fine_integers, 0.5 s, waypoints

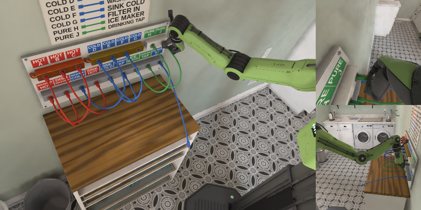R 586 -510 1144, 56 -14 -82, -76 -48 -44, 0, tips 17 37 106, 19 53 108, 6 46 63, -10 43 55. Base. Camera 580 401 1904, -1 -60 -80, -98 -16 13
58555,-51001,114443,-24092,14946,-8560,0,1703,3693,10605,1886,5309,10833,644,4556,6261,-1016,4302,5517,0,0,0

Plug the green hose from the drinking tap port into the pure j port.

58408,-50750,114270,-24146,14869,-8490,1050,1772,2806,10754,1730,6562,10715,645,4388,7253,-1009,3976,6623,5,-1,-2
